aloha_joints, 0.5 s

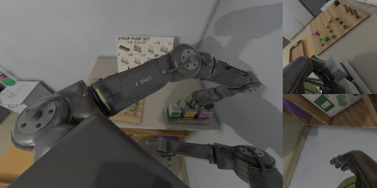R joints 57 2 -125 94 -135 95 -82, 241 -77 686, -36 -56 -75, 91 -4 -40, 96, tips 15 -12 123, 21 106 124, 4 106 125, -13 107 122, -28 104 102. L joints 95 -17 -126 43 119 -106 174, 481 -4 940, -1 0 -100, 52 -85 0, 43, tips 15 -18 124, 24 -76 126, 7 -76 125, -10 -40 66, -22 -39 60. Torso joints 457. Base. Head 37 53. Camera 82 44 1417, 47 36 -80, 61 -79 0
[1.659, -0.302, -2.203, 0.744, 2.078, -1.854, 3.032, 0.44, 0.015, -0.018, 0.124, 0.024, -0.076, 0.126, 0.007, -0.076, 0.125, -0.010, -0.040, 0.066, -0.022, -0.039, 0.060, 0.991, 0.040, -2.187, 1.635, -2.349, 1.655, -1.437, 1.00, 0.015, -0.012, 0.123, 0.021, 0.106, 0.124, 0.004, 0.106, 0.125, -0.013, 0.107, 0.122, -0.028, 0.104, 0.102, 0.457, 0.000, 0.000, 0.000, 0.653, 0.929]

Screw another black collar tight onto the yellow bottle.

[1.673, -0.290, -2.200, 0.792, 2.055, -1.836, 3.005, 0.34, 0.015, -0.023, 0.124, 0.023, -0.070, 0.125, 0.007, -0.072, 0.125, -0.010, -0.040, 0.066, -0.021, -0.039, 0.060, 0.991, 0.040, -2.187, 1.635, -2.349, 1.655, -1.437, 1.00, 0.015, -0.012, 0.123, 0.021, 0.106, 0.124, 0.004, 0.106, 0.125, -0.013, 0.107, 0.122, -0.028, 0.104, 0.102, 0.457, 0.000, 0.000, 0.000, 0.652, 0.929]
